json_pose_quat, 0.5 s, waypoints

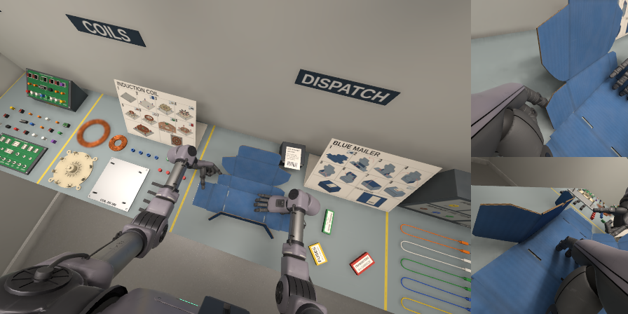R 341 -139 856, -3 -1 -100, -15 99 -1, 96, tips 15 -38 106, 29 132 105, 5 134 104, -19 133 102, -45 124 83. L 389 189 903, -59 -45 -67, -80 44 41, 71, tips 15 12 123, 26 -105 124, 5 -44 75, -11 -40 66, -27 -38 60. Base. Camera 214 16 1788, 35 10 -93, 28 -96 0
{"right": {"position": [0.341, -0.139, 0.856], "rotation": [0.013, 0.076, -0.997, 0.006], "gripper": 0.096, "thumb": [0.015, -0.038, 0.106], "index": [0.029, 0.132, 0.105], "middle": [0.005, 0.134, 0.104], "ring": [-0.019, 0.133, 0.102], "little": [-0.045, 0.124, 0.083]}, "left": {"position": [0.389, 0.189, 0.903], "rotation": [0.404, 0.529, -0.746, 0.013], "gripper": 0.071, "thumb": [0.015, 0.012, 0.123], "index": [0.026, -0.105, 0.124], "middle": [0.005, -0.044, 0.075], "ring": [-0.011, -0.040, 0.066], "little": [-0.027, -0.038, 0.060]}, "base": [0.000, 0.000, 0.000]}

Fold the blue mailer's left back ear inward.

{"right": {"position": [0.338, -0.142, 0.844], "rotation": [0.021, 0.068, -0.996, 0.047], "middle": [0.005, 0.111, 0.117], "little": [-0.045, 0.125, 0.081]}, "left": {"position": [0.358, 0.179, 0.929], "rotation": [0.454, 0.579, -0.672, 0.080], "ring": [-0.011, -0.040, 0.067]}}
